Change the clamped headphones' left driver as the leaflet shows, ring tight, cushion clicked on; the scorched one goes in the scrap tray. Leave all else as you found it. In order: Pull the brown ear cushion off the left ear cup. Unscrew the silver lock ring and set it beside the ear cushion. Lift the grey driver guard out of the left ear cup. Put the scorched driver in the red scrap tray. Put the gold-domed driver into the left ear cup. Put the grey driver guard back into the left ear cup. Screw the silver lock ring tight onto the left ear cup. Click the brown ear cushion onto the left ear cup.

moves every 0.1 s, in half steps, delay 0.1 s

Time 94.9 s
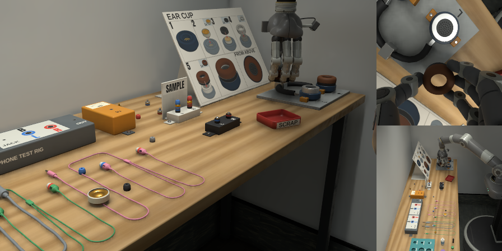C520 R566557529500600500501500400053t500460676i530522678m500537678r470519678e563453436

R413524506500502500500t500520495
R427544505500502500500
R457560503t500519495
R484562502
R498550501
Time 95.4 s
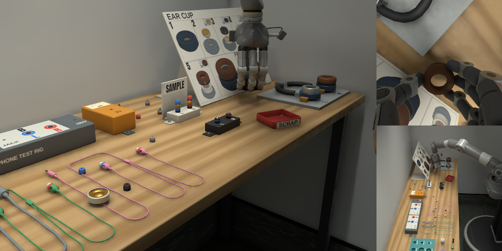C520 R548569530501600499499499400053t500460676i530522678m500536678r470519678e556465438

R502534499t500515497i500492498m500491499r500493498
R500518500t500505499i500497499m500497499r500498499
Rt500499500i500501500m500501500r500501500
R502504499t500498500i500502500m500502500r500503500
R502506499t500497500i500503500m500503500r500504500
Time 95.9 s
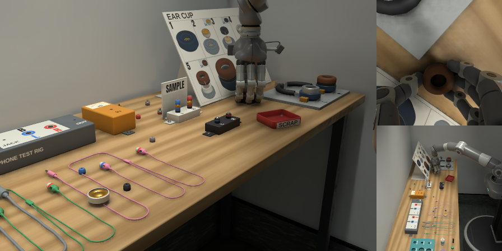C520 R548574530500600500499500400056t500458676i530523678m500538678r470520678e556468439

Rt500496500i500505500m500505500r500505500
Rt500488500i500518500m500514500r500517500
Rt500486500i500522501m500516501r500522501
R499506498t500487500i500527500m500515501r500527500
R499504498t500497500i500523499m500510500r500526499
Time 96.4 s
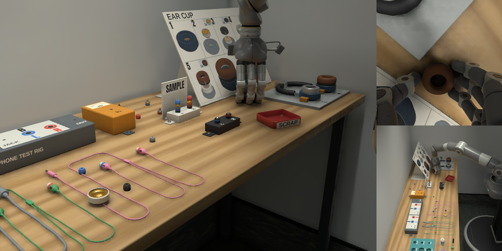C520 R548574530500600500499500400079t500447676i530539678m500549678r470537678e556468439

R501484498t500504500i500517498m500507500r500520498
R502456499t500503500i500505499m500502500r500506499
R516426500502508499500t500510500i500490501m500489500r500490501
R534414497500518500500t500505500i500486501r500486501
R565438495500532500500t500505500i500488501m500488500r500488501
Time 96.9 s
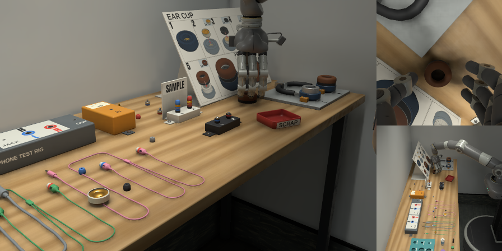C520 R550562530500600501495501400077t500450676i530552677m500551678r470552677e557459436

R594474494498546501500t500505500i500495500m500495500r500495500
R604496493498552501500t500502500i500500501m500499500r500500501e517490502
R599500492500554500500t500508499i500497500m500497500r500497500e497506503
R597502491500552500500t500503500i500499500m500499500r500499500e483526507
R603502491500552500500t500509498i500494499m500495499r500494499e478546512
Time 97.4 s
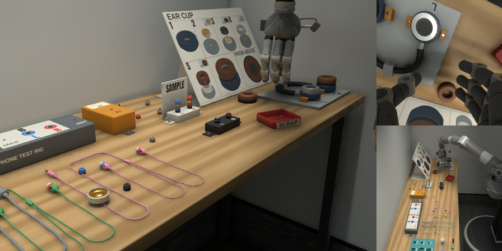C520 R576557528500600500451500413063t500456676i530543678m500543678r470543678e558457436

R594510496499544498500t500499500i500499500m500499500r500499500e485554514
R569524496499528498500e496550516
R541536498500514500500t500496501m500502501e499540511
R516538498e498530509
R504530499
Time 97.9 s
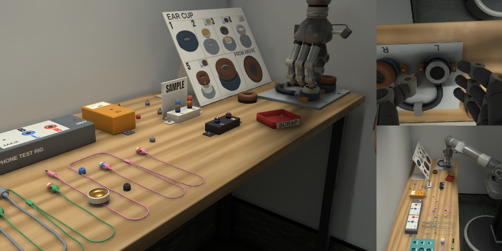C520 R595562527499600500428499431062t500457676i530541678m500542678r470541678e557469440

hold
hold
hold
hold
R500502500t500504500i500496500m500495500r500496500
R502502499t500512500i500488500m500488500r500488500e494512500
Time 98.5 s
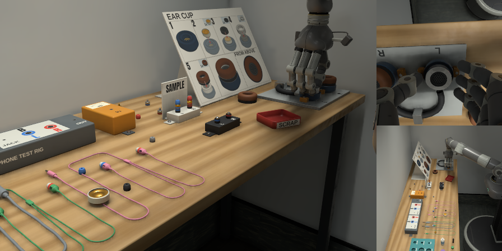C520 R595565527500600500428500431063t500456676i530541678m500542678r470541678e557470440

R502502499t500512500m500488500
Rt500505500i500495500m500494500r500495500
Rt500499500i500495500m500500499r500495500
R500502500i500495500r500496500
Rr500495500
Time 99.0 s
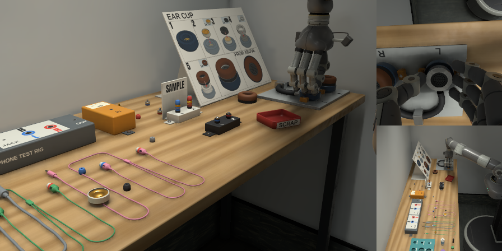C520 R595566527500600500428500431049t500462676i530529678m500535678r470529678e556472440

R500502500i500495500r500495500
Ri500495500r500496500
Ri500495500r500496500
Ri500495500m500500501r500496500
Ri500495500r500496500
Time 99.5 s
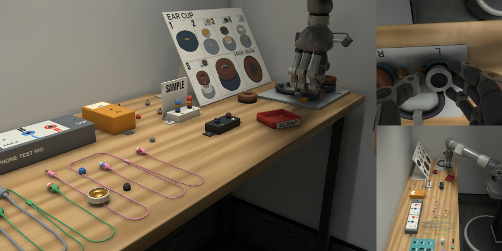C520 R595566527500600500428500431049t500462676i530522678m500535678r470523678e556472440

Ri500495500r500496500
Rt500502500i500499500m500499500r500501500
R500500500t500509498i500497499m500495499r500497499
Rt500516496i500493497m500492498r500493498
Rt500520494i500490496m500489497r500490497
hold
Rt500515496i500491497m500492498r500491497
R500500500501496498500t500514496r500492497
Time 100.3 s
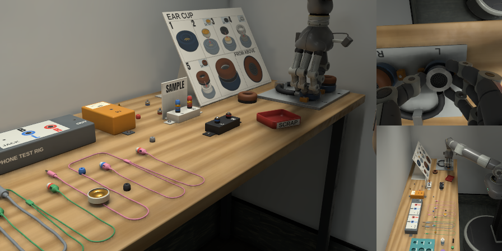C520 R595566527499600500428499431045t500464676i530520678m500533678r470522678e556472440

R500500500501476498500
R500500500500450500500t500516496r500491497
R500500500500422500500t500518495i500489496m500491498r500491497
R500498500502404499500t500520494i500487495m500490498r500491497
R502498499501396498500
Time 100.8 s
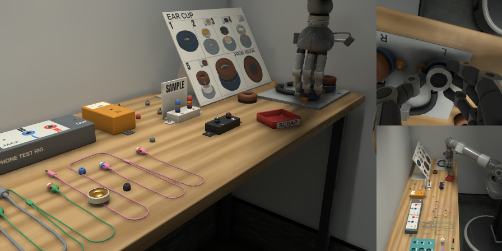C520 R595566527499600500475499403045t500464676i530523679m500533678r470518677e559467440

R504500499501392498500i500483494r500495498
R508500500502394499500t500519495m500491498r500497499
R506500500501394502500
R506500500502394499500
R505500503502394501500
